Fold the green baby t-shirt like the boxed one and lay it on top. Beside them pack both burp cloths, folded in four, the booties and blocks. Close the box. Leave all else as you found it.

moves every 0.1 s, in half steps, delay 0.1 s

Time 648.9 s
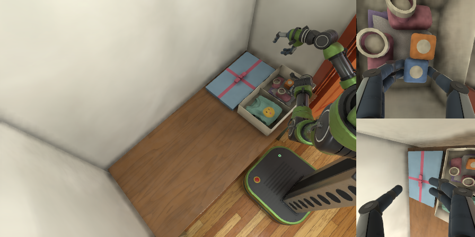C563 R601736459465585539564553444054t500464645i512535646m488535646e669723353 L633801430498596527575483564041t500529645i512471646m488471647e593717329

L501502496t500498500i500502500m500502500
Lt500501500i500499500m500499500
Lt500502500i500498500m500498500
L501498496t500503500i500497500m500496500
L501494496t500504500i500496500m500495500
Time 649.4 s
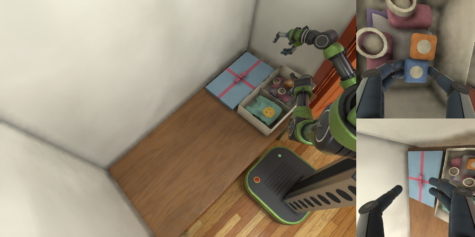C563 R600736459465585539564553444054t500464645i512535646m488535646e669723353 L634801430498596527575483564045t500531645i512470647m488470647e593717329

L502474494
L501450492m500497500
L495418485
L486398477t500501500
L463398464i500499500
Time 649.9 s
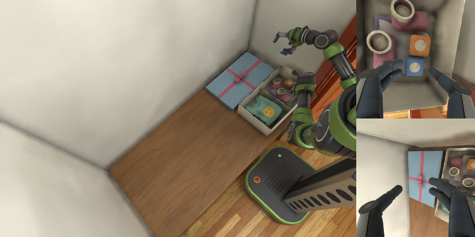C563 R600736459465585539564553444054t500464645i512535646m488535646e669723353 L634792428498596527575483564052t500535645i512466646m488465647e592718325

L440410452m500501500
L418432441
L407450437500498500500
L401470434501488492500
L401482434502478484500
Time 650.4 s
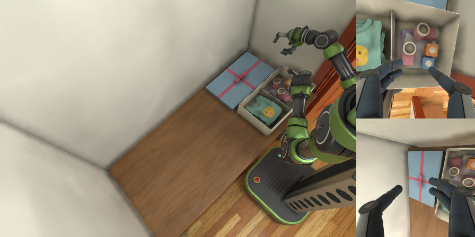C563 R600736459465585539564553444054t500464645i512535646m488535646e669723353 L619776418499596527574483564052t500535645i512466646m488466647e584723309

L401490434505470478500
L401494434503466477500
L400496434503466475500
L400498434503466475500
L400498434503466475500
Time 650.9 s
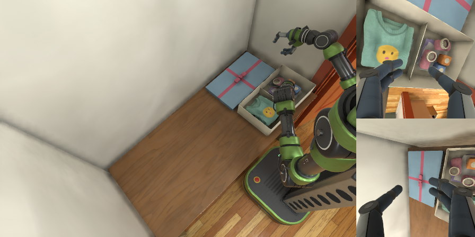C563 R600736458465585539564553444054t500464645i512535646m488535646e669723353 L597774404509595530554470578052t500535645i512466646m488466647e579724289

L400498434505466478500
L400498434503466477500
L400500432503466475500
L401502430503466475500
L401504430503466475500
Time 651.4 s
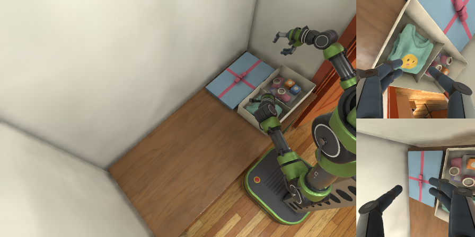C563 R600736458465585539564553444054t500464645i512535646m488535646e669723353 L576773390518592536527460588052t500535645i512466646m488466647e585722273

L404510429503466475500
L404518429503466477500
L404530427503466477500
L405538430503466477500
L413542433503468477500
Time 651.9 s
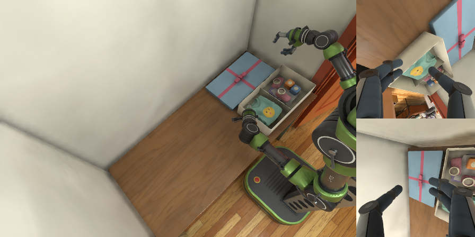C563 R600736458465585540564553444054t500464645i512535646m488535646e669723353 L555777375525586544496456590052t500535645i512466646m488466647e597720272

L421540440504472480500
L436532450502478486500
L453524462500484489500
L473514476500490494500
hold
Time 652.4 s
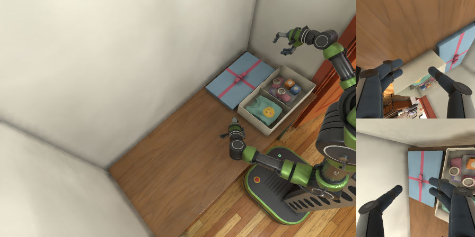C563 R600736458465585540564553444054t500464645i512535646m488535646e669723353 L540784365527582550475456586052t500535645i512466646m488466647e601721281

hold
hold
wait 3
L502502501
hold
hold
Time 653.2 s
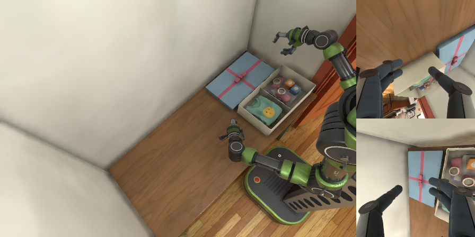C563 R600736458465585540564553444054t500464645i512535646m488535646e669723353 L539785364527582551473456586052t500535645i512466646m488466647e601721281

hold
L501498498 B500501500
B500509500
B500522500
B500537500
B500548500
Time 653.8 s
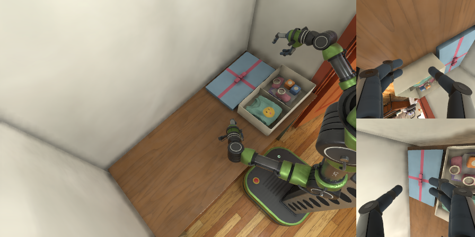C563 R597737456464585539564553444054t500464645i512535646m488535646e663723347 L536784361527582550473456586052t500535645i512466646m488466647e595721276

B499555500
B499556500
B500551500
B500540500
B500527500
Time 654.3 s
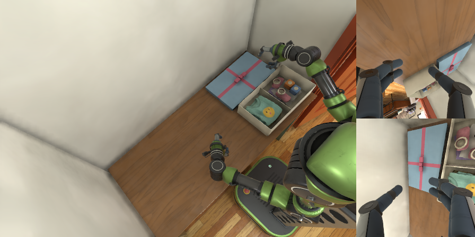C563 R576736436465585540564553444054t500464645i512535646m488535646e645723332 L515785342527581551473456585052t500535645i512466646m488466647e578721260

L510498506497500501500 B500512500
hold
hold
L502498501
hold
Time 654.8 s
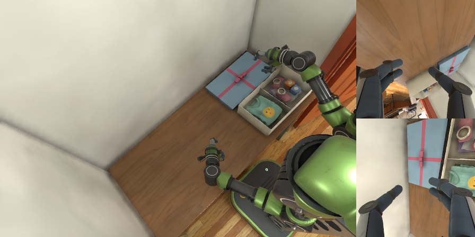C563 R572736433465585539564553444054t500464645i512535646m488535646e640723327 L511785338527582550473456586052t500535645i512466646m488466647e572721255

hold
hold
hold
hold
hold
